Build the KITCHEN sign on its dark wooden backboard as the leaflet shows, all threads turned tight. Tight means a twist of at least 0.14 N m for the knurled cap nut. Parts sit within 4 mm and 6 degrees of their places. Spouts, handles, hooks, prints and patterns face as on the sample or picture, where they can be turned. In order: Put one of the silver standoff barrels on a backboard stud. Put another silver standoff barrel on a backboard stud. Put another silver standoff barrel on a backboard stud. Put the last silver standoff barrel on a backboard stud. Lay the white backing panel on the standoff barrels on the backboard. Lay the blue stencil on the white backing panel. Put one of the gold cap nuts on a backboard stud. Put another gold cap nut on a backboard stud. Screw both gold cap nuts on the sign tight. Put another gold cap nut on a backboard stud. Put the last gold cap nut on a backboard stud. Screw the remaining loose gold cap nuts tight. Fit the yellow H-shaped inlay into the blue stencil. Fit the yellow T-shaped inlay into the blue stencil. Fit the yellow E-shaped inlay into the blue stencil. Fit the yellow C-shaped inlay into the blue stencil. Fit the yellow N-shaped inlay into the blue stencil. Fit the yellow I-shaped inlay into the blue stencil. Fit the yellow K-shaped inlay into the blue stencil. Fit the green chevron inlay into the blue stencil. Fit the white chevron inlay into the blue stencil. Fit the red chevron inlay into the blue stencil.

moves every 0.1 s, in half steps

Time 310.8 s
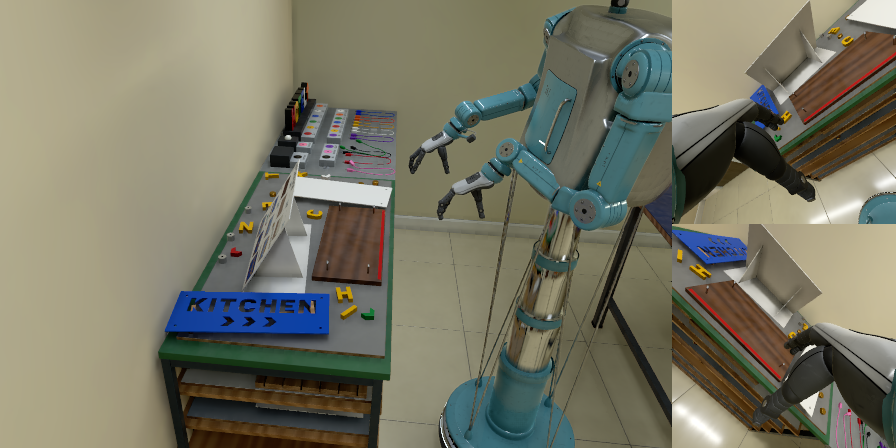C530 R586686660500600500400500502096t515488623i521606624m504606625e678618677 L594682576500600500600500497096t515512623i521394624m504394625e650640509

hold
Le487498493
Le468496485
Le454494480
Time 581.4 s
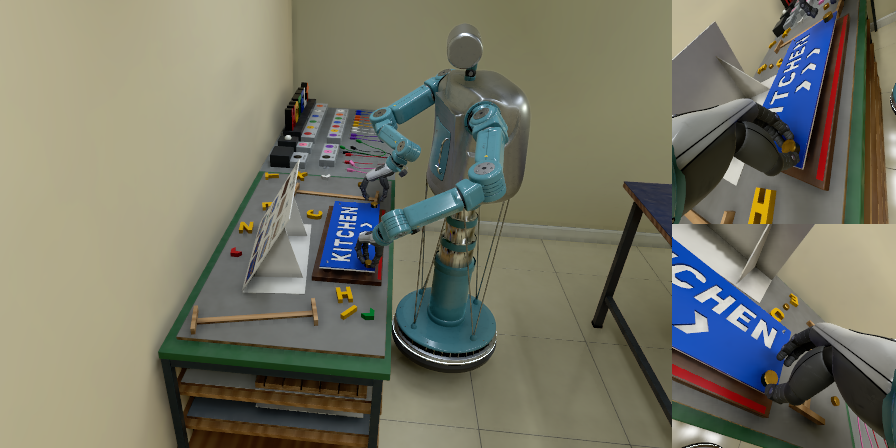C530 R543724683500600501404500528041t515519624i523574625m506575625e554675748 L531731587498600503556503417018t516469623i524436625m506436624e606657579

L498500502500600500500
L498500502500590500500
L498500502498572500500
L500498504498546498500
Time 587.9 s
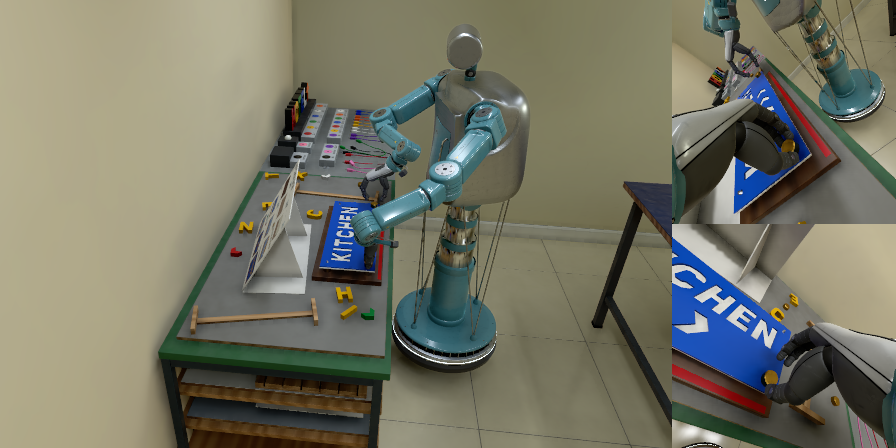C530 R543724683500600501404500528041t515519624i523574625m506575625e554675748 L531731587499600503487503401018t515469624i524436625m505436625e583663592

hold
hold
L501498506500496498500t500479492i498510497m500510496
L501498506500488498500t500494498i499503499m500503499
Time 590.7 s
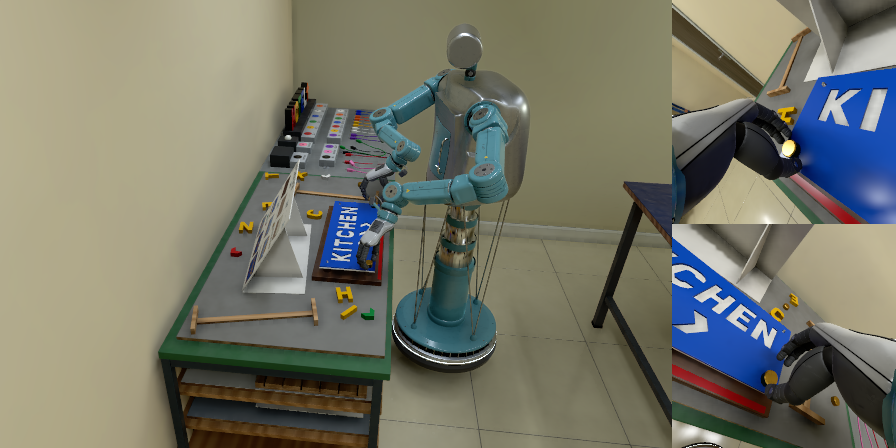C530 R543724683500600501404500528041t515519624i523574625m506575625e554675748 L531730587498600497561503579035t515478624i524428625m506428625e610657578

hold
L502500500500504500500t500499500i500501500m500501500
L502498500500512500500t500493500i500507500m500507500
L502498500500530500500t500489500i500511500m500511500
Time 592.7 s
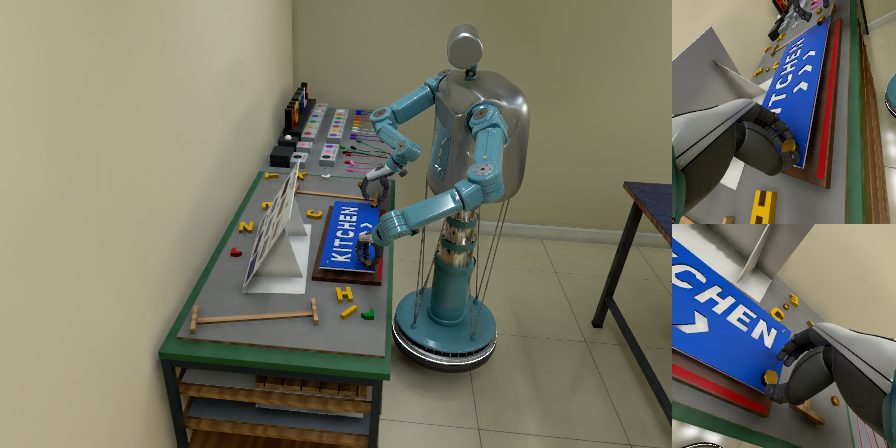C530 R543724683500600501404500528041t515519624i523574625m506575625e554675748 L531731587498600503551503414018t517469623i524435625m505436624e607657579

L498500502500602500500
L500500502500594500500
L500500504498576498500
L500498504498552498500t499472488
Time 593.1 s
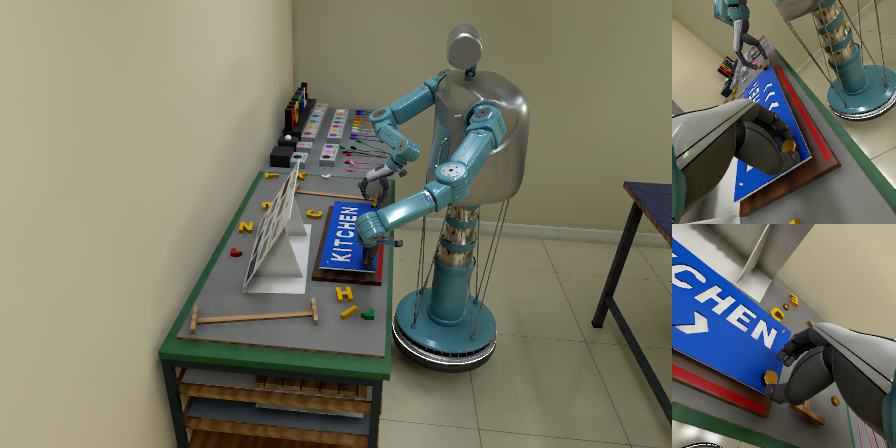C530 R543724683500600501404500528041t515519624i523574625m506575625e554675748 L531731587499600504494504400018t518469623i524436625m505437624e587663589

L502498504498528498500
hold
hold
L500498502500500500500
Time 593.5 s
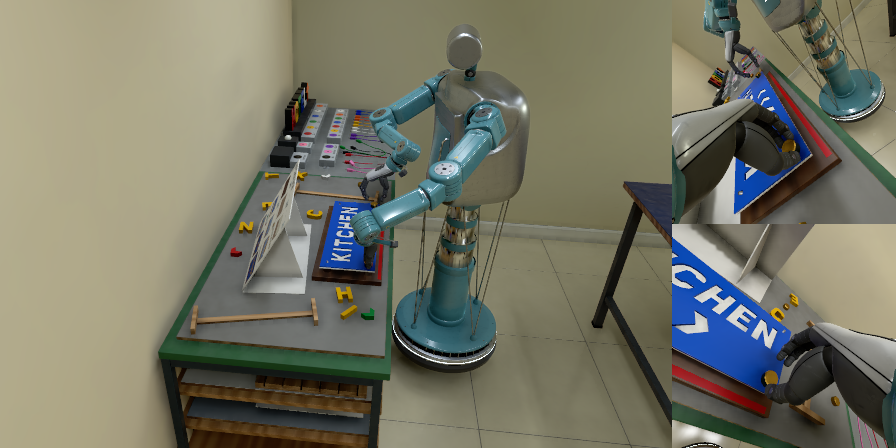C530 R543724683500600501404500528041t515519624i523574625m506575625e554675748 L531731587499600504487503401018t517469623i524436625m505437624e583663592

hold
hold
Lt497471488m501512495
L500500500500500500500
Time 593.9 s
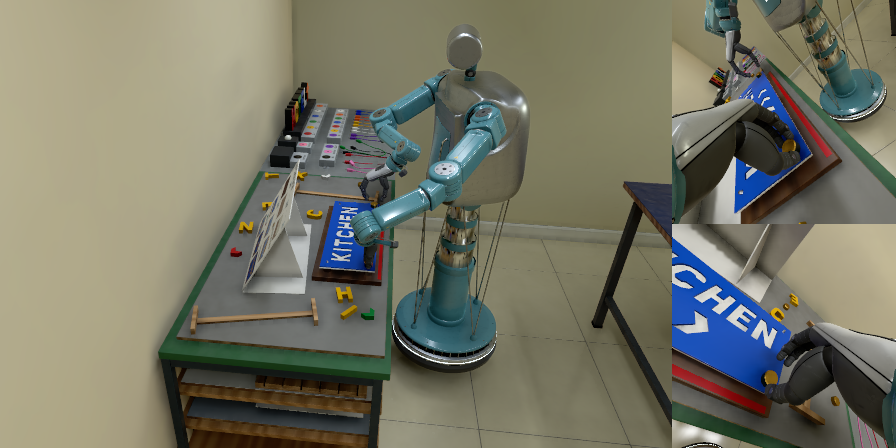C530 R543724683500600501404500528041t515519624i523574625m506575625e554675748 L531731587499600504488504401018t517469623i524436625m505437624e583663592

hold
hold
hold
hold
L502498502500498498500t498485496i499508498m500506498
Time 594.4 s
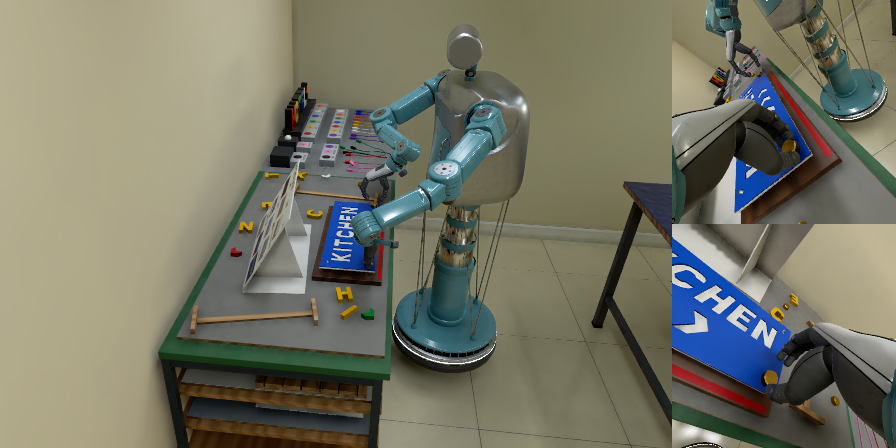C530 R543724683500600501404500528041t515519624i523574625m506575625e554675748 L531731587499600504488504401018t517469623i524435625m506436624e583663592

L502498504498494498500t501500500i500501500m500501500
L502498504498490498500t500501500i500499500m500499500
L502500502500488500500t500500499i500498500m500498500
L502500500502488500500t500500499i500497500m500497500
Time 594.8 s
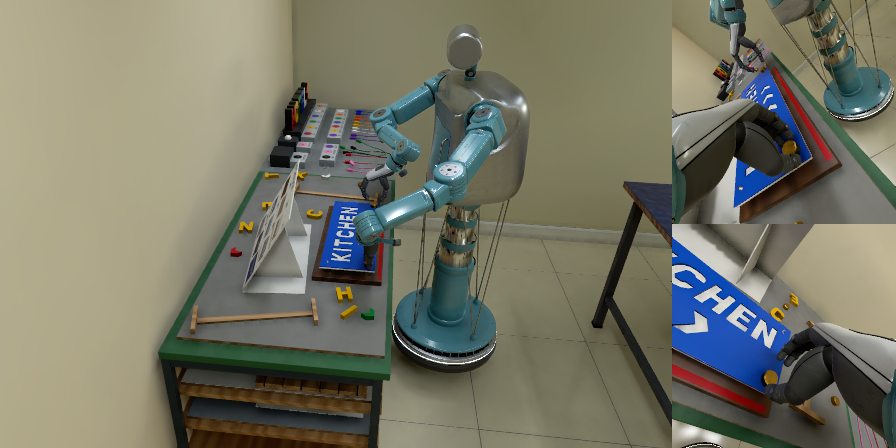C530 R543724683500600501404500528041t515519624i523574625m506575625e554675748 L531730587499600503496503400023t517473624i524434625m506435625e586663590

L502500500500486500500t500501499i500496500m500497500
L500500500500472500500t500506500i500495500m500494500
L500500500500454500500t499507500
L502500498500430500500t499505501
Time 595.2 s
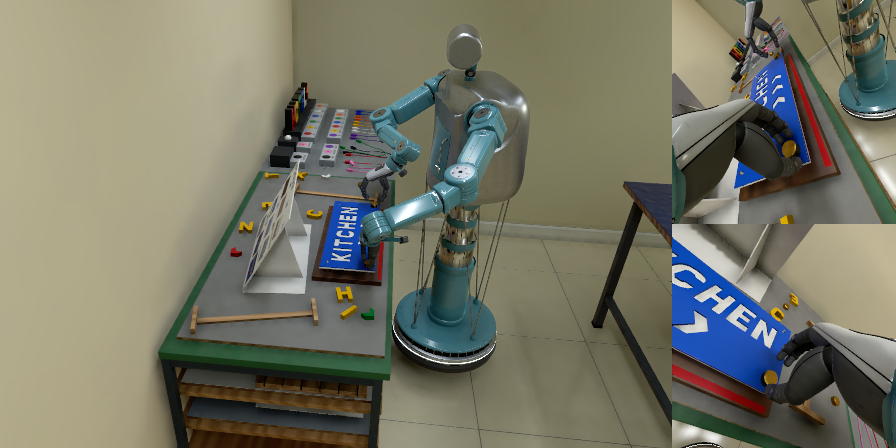C530 R543724684500600501404500528041t515519624i523574625m506575625e554675748 L531731587499600503521503402034t516478624i524429625m506429625e593663586

L502500498500414500500t499501500
L502498500500404500500t499499500
L500498502500404502500
L500500502500418502500
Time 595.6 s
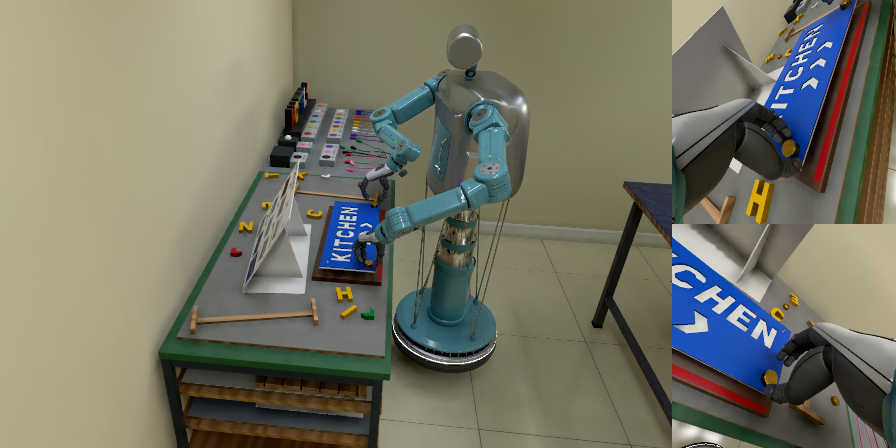C530 R543724683500600501404500528041t515519624i523574625m506575625e554675748 L531730587498600501572502431035t515478624i524429625m506428625e612656578

L500500500500432502500
L500502500500438500500
L500500500502442500500
L500498502502448502500
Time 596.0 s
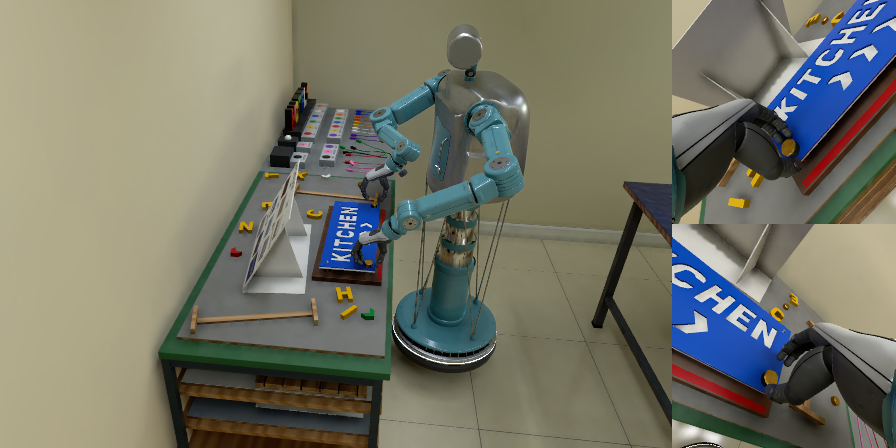C530 R543724684500600501404500528041t515519624i523574625m506575625e554675748 L531731587497600500597503474035t515478624i524429625m506428625e619651576

L500498502500452502500
L500500500500450500500
L500502500500446500500
L498500500500440500500
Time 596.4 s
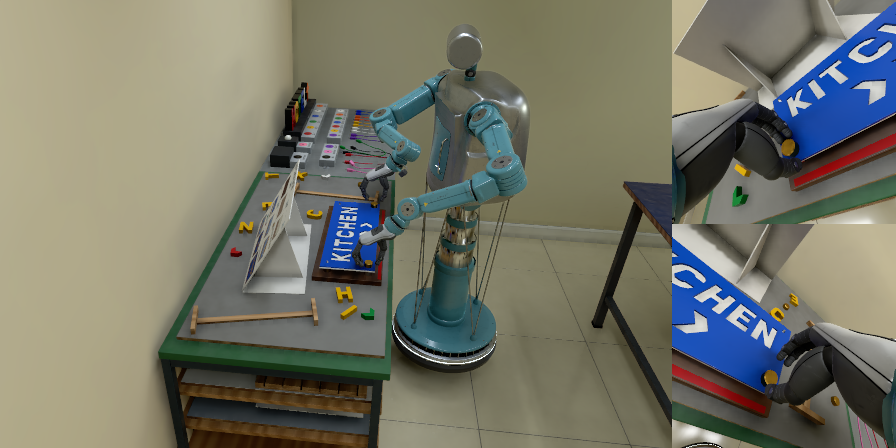C530 R543724683500600501404500528041t515519624i523574625m506575625e554675748 L531731587497600499599503511035t515478624i524429625m506428625e620650575

L498500498500434500500
L496498498500422502500e474516504
L498500498498412502500
L498496500498420502500
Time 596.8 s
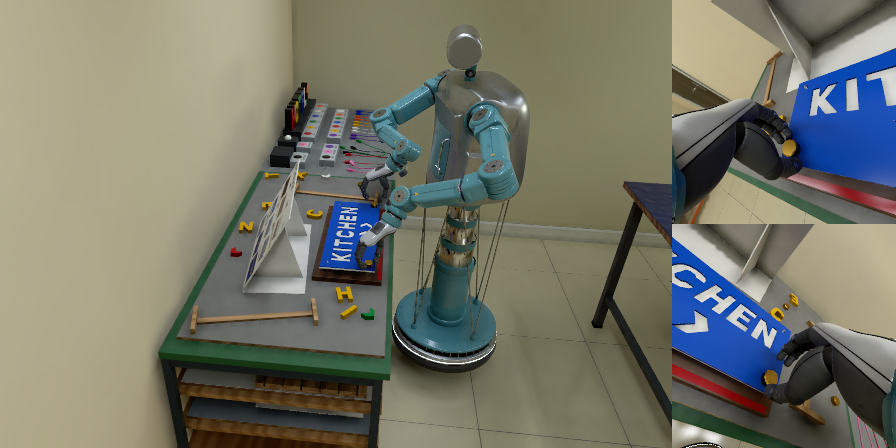C530 R543724683500600501404500528041t515519624i523574625m506575625e554675748 L531730587497600498578504562035t515478624i524429625m506428625e615654576

L500498500500436500500
L500500500500460498500
hold
hold
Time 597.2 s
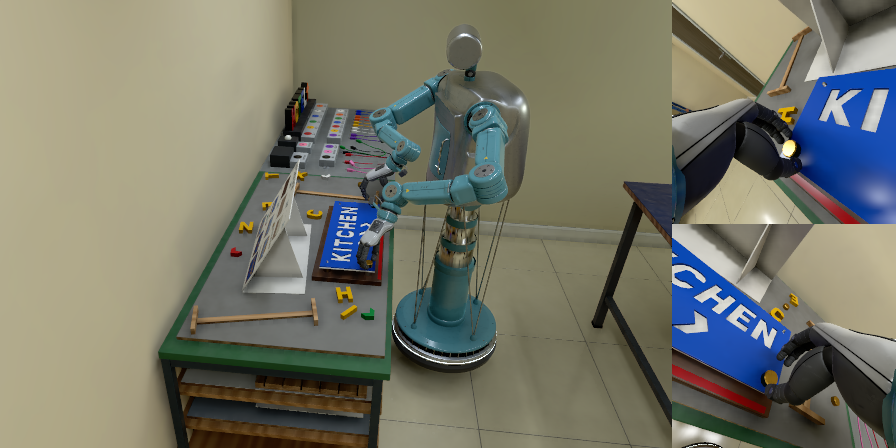C530 R543724683500600501404500528041t515519624i523574625m506575625e554675748 L531730587498600497561503579035t515478624i524429625m506428625e610658578

L502502500500500500500
hold
hold
L500498500500506500500t500497500i499504500m501503500
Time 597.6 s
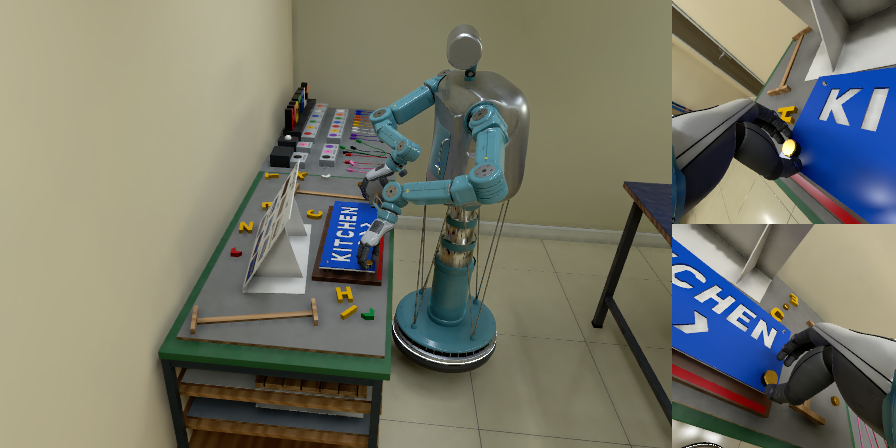C530 R543724683500600501404500528041t515519624i523574625m506575625e554675748 L531730587498600497561503579035t515478624i524429625m506428625e610658578

L500498500500510500500t500491500i499510500m501509500
L500500500500512500500t500489500i500510500m500511500
L500500500500514500500t500497500i500501500m500501500
L500500500500526500500t501489497i499505498m499502498
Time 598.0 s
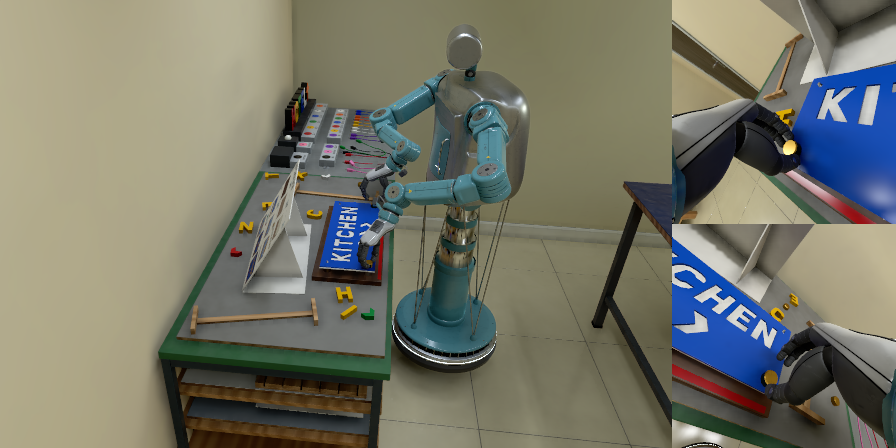C530 R543724683500600501404500528041t515519624i523574625m506575625e554675748 L531730587498600497569503572023t515472624i524434626m506435625e611657578

L500502500500540500500t502477491i498511495m499508495
L500500500500548500500t503471488i498515494m499512494
L500498498500546502500
L500500500500498500500t501472489i498517495m500512496
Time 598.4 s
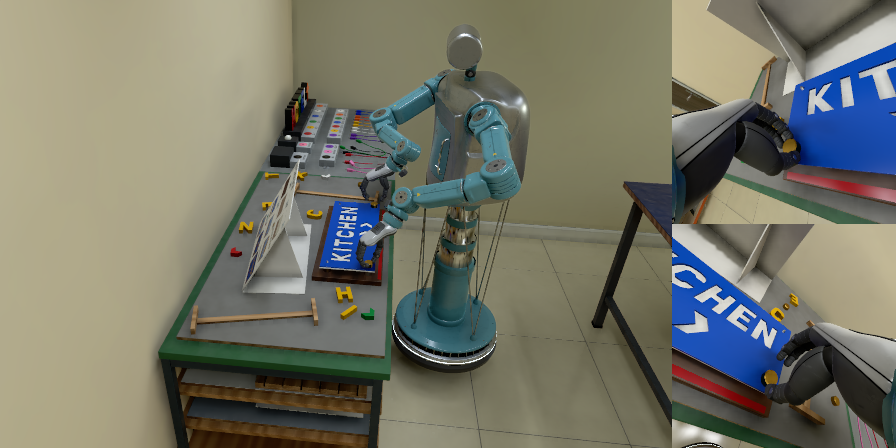C530 R543724683500600501404500528041t515519624i523574625m506575625e554675748 L531730587497600498587504549018t519469623i524435625m505437623e617653576

hold
Li497518494
Lt500472488i497517494
hold
hold
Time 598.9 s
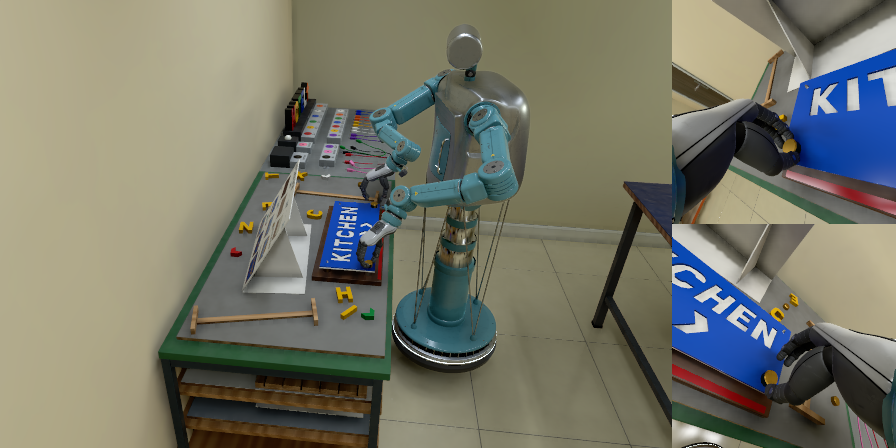C530 R543724683500600501404500528041t515519624i523574625m506575625e554675748 L531730587498600497582503558018t517469623i524435625m505437624e615654577

L498500500500518500500
L498500500502542500500
L498500500502550500500
L498500500502546502500
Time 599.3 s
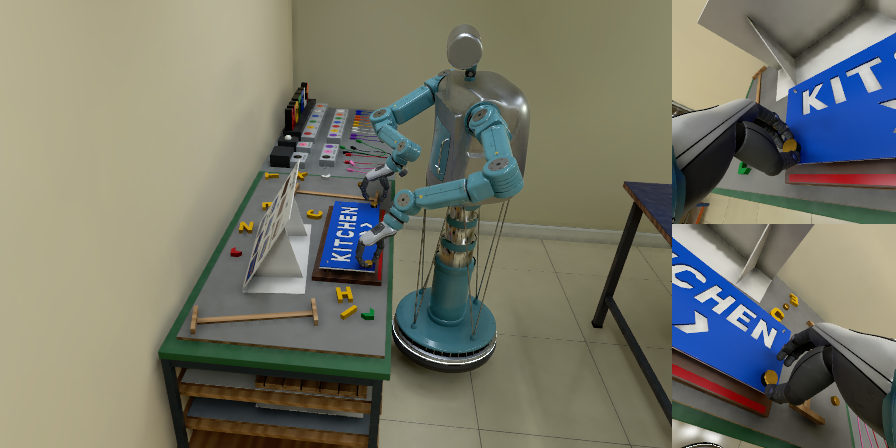C530 R543724683500600501404500528041t515519624i523574625m506575625e554675748 L531730587497600499594503534018t518469623i524435625m505438624e618652576

L498500500500532502500t498472488
hold
hold
L498500502500508500500
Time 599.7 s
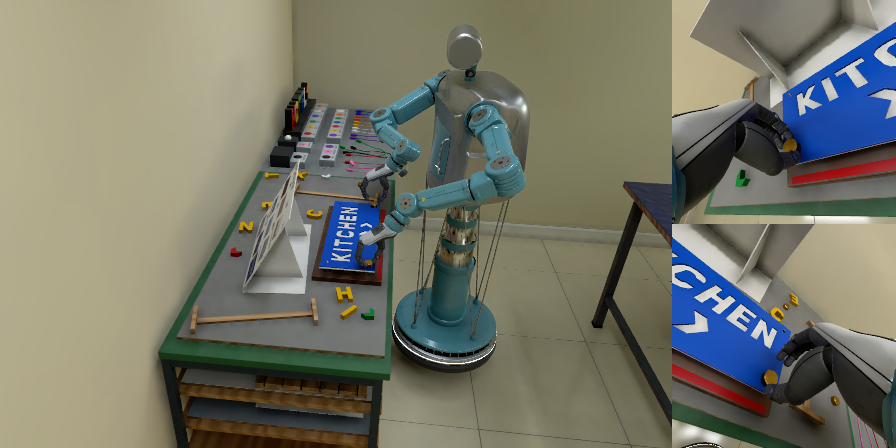C530 R543724683500600501404500528041t515519624i523574625m506575625e554675748 L531730587497600499597504524017t519469623i524435625m505438624e619651576

L498500502500514500500t496472488m501509496
L498500502502516500500
L498500502502512500500
L498500502500508500500t495472488
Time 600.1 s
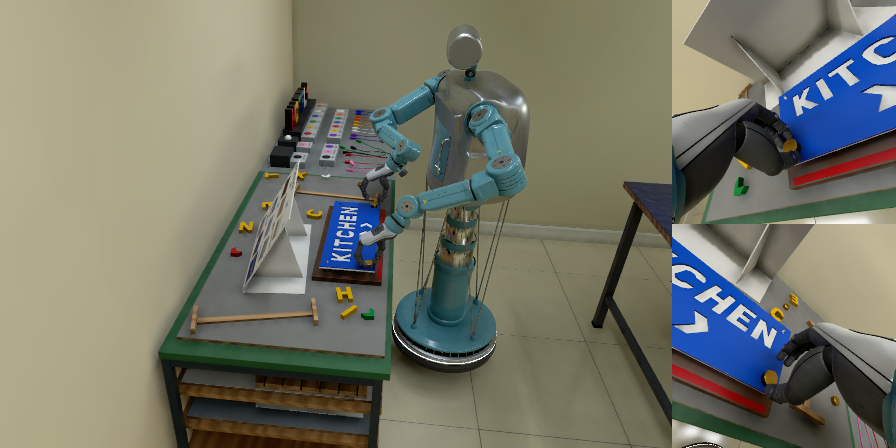C530 R543724683500600501404500528041t515519624i523574625m506575625e554675748 L531730587496600500599504515018t518469623i524435625m506438624e620650575

hold
hold
L498500502500508498500
L498500502500514498500
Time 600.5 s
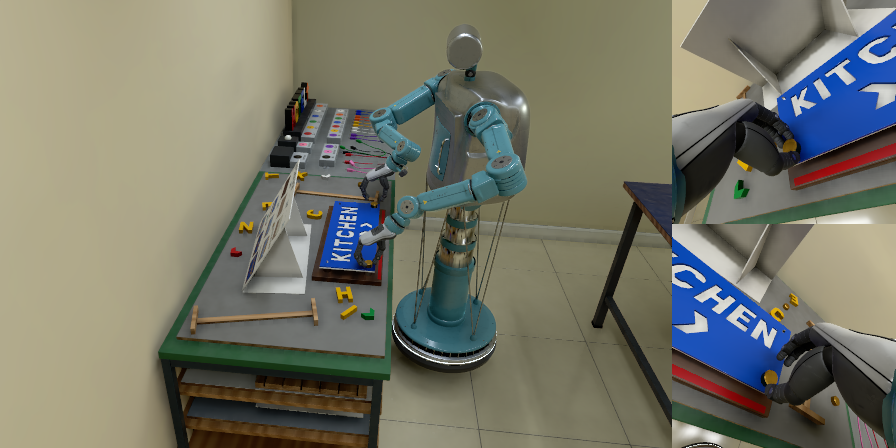C530 R543724683500600501404500528041t515519624i523574625m506575625e554675748 L531730587497600499599503511018t517469623i524435625m506438624e620650575

L498500502500516500500
L498500502500514500500
L498500502500510500500t495472488
hold
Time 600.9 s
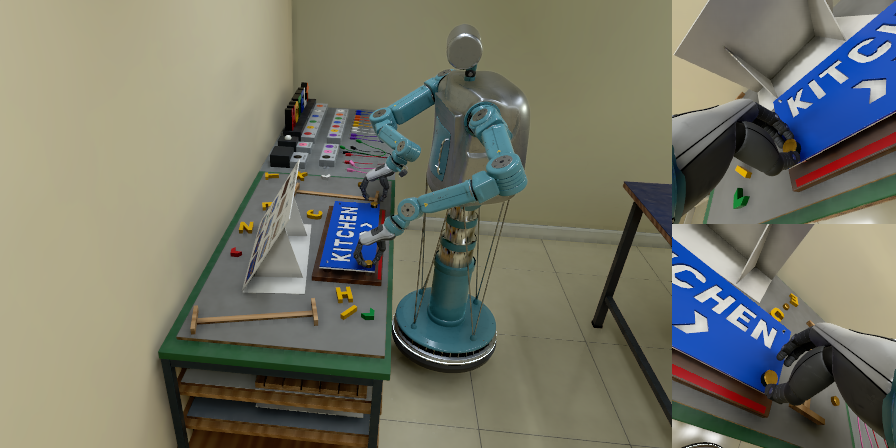C530 R543724683500600501404500528041t515519624i523574625m506575625e554675748 L531730587497600499600503504018t517469623i524435625m506438624e620650575

hold
L498500502502496496500t496479492i498513496m500507497
L498500502501490494500t498493498i499504499m500503499
L498500502501488494500t500501500i500499500m500499500
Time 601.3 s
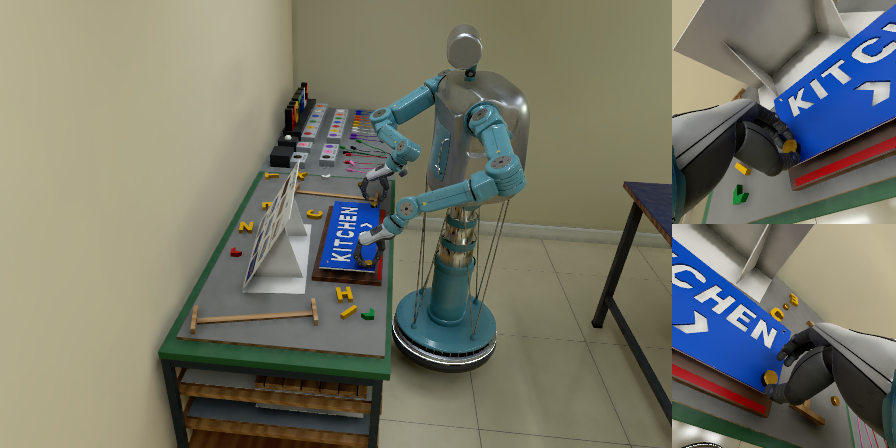C530 R543724683500600501404500528041t515519624i523574625m506575625e554675748 L531730587499600500600501507019t517470624i524435625m505438624e619650575

L498500502500488498500t500501500
L500500502500486500500t500501500i500498500m500498500
L500500502500486500500t500501500i500497500m500497500
L500496502500488498500t499505500i500494500m500493500
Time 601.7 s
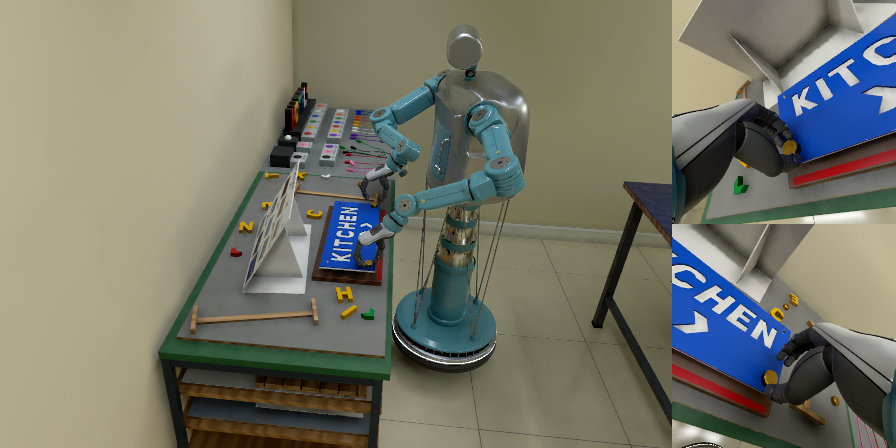C530 R543724683500600501404500528041t515519624i523574625m506575625e554675748 L531730587500600500598500518025t517473624i524432625m505434624e619651576

L500490500500488500500t498509500i500493500m501489501
L500476498500486500500
L502466500500486500500t499504500m501496501
L500474500
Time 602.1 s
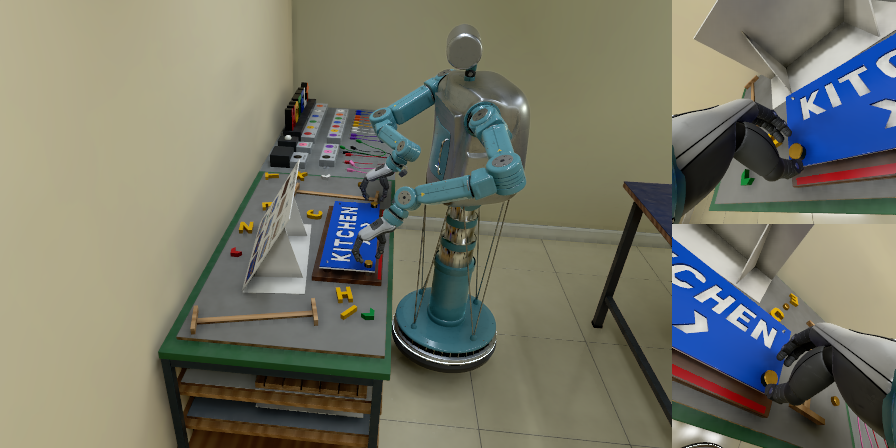C530 R543724683500600501404500528041t515519624i523574625m506575625e554675748 L531725587500600500596500527040t516481624i524426625m506425625e620649575

L500490500
Lt499500500
hold
hold
R494484527500502500500 L501500536500506500500t500501500i500498500m500499500
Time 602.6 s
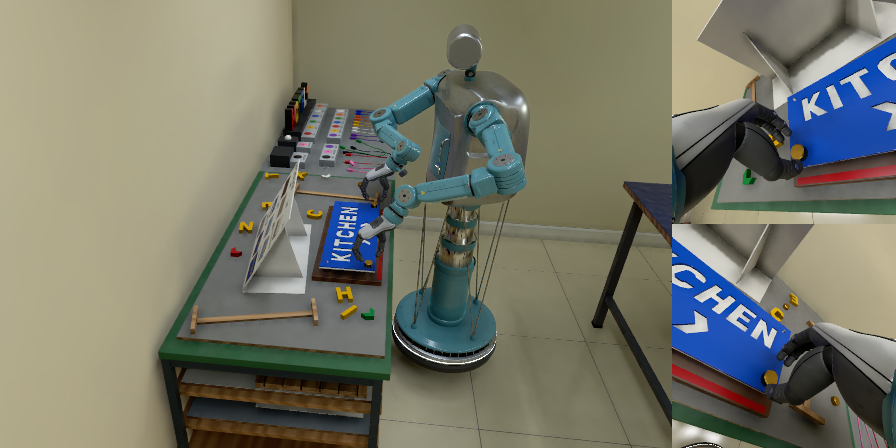C530 R543724684500600501404500528041t515519624i523574625m506575625e554675748 L531725588500600500596500527040t515481624i524426625m507425625e620649575

R487466553 L501500572500514500500
R483452574500504500500e468468565 L501498600500520500500
R481448580500506500500e464446570 L502498608500522500500
R480446584500506500500e467436575 L504500612500524500500
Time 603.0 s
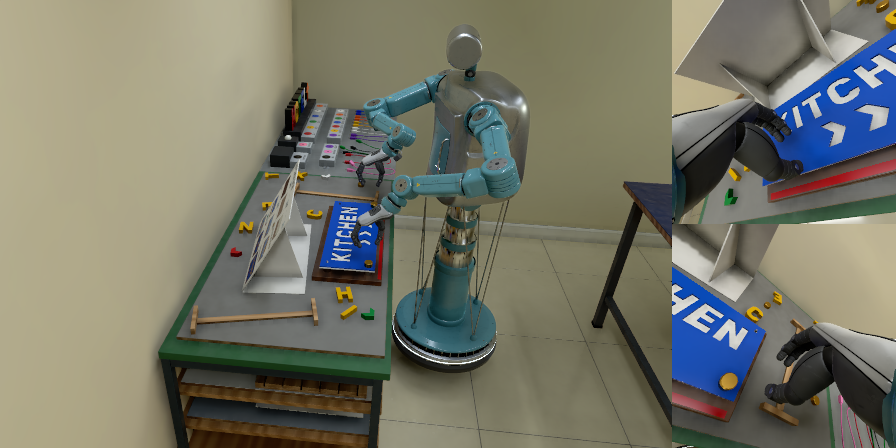C530 R539714699500600500405499531041t515519624i523574625m506575625e548669760 L531724608500600500599500513042t515482624i524424625m507424625e617652576

R480444584500506500500e471428579 L502500612500524498500
R480444586e477416578 L503500614500522498500e453528514
R480444586502504498500e485402580 L502498612500522500500
R482446584502506498500e495394581 L502498612500524500500
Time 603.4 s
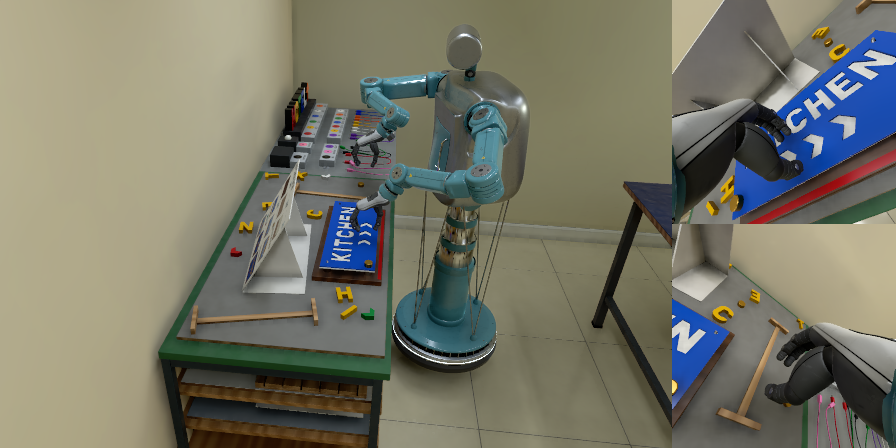C530 R535702717500600500406500534041t515519624i523574625m506575625e543652777 L532724632500600500600500496042t515482624i524424625m507424625e607658579

R482446584500506498500e509392579 L504500612502524500500
R480444584500506500500e522392580 L502500612502522500500
R480444586500506500500e532414585 L503500614500522500500
R480444586502506500500e538442589 L502500612500524500500
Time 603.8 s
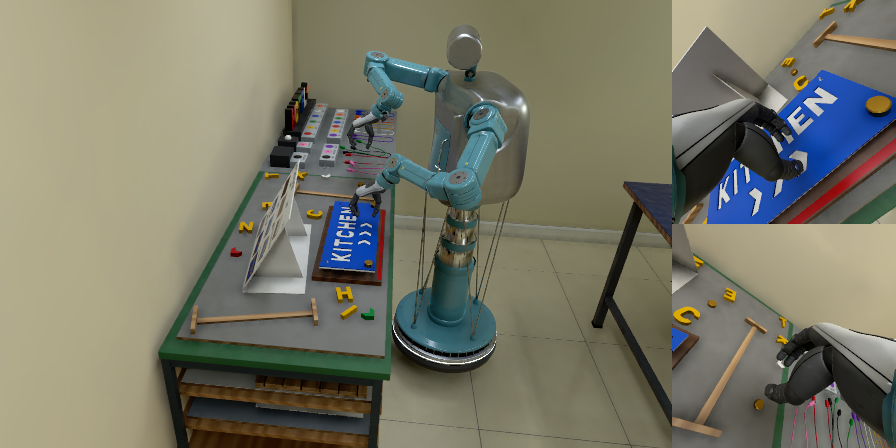C530 R531691735500600500408500538041t515519624i523574625m506575625e547631795 L533724656500600500598500480042t515482624i524424625m507424625e594667586

R480446586502506498500e544466588 L502498612500524500500
R482444584e552472586 L502498612500522500500
R482444584500504500500 L502498612500522500500
R482448582500506500500 L504502612500522500500
